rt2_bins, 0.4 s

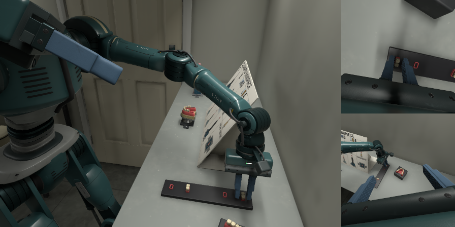R 412 -164 420, 71 43 -56, 62 -75 21, 110. L 610 84 31, 3 -15 -99, -98 -18 -1, 19. Base. Camera 603 -406 504, -34 82 -45, 93 38 -1

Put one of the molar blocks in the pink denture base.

0 128 128 128 128 128 128 0 129 128 128 128 128 128 255 128 128 128
